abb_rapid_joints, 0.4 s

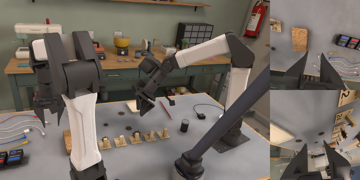R joints 41 9 112 28 67 -26, 321 -8 64, 10 60 -79, -96 26 8, 53. L joints -9 6 101 72 91 -18, 314 357 109, 1 1 -100, 15 99 1, 41. Camera -282 398 541, 76 -46 -46, -48 -87 8
T_ROB_R: MoveAbsJ [41.0,9.1,112.1,28.4,67.2,-25.8], vmax, fine, tool0;
T_ROB_R: g_MoveTo 53.0;
T_ROB_L: MoveAbsJ [-9.3,5.7,101.2,72.2,90.5,-17.7], vmax, fine, tool0;
T_ROB_L: g_MoveTo 41.0;

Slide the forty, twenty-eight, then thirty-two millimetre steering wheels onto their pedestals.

T_ROB_R: MoveAbsJ [45.8,13.0,114.6,17.8,63.4,-30.9], vmax, fine, tool0;
T_ROB_L: MoveAbsJ [-9.7,6.1,100.5,73.2,89.9,-18.8], vmax, fine, tool0;
